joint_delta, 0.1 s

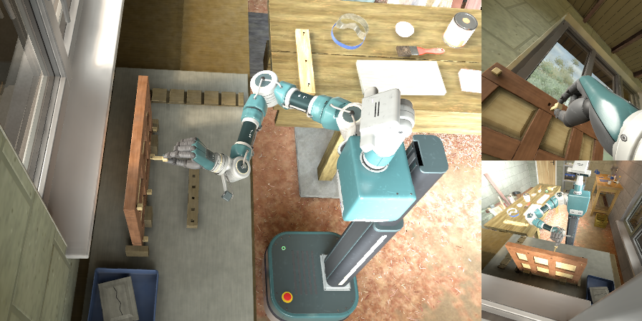R joints 64 41 -84 115 -55 -78 100, 621 -66 300, 99 -2 -12, 12 -1 99, 3, tips 15 33 124, 16 57 125, 6 44 68, -9 40 60, -19 35 59. Torso joints 678. Base. Camera 559 686 1615, -10 -49 -86, -99 3 10

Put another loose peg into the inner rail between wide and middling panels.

R502484501446443512541497t504527489i506472486m500500500r500500500l501500500 B500500500
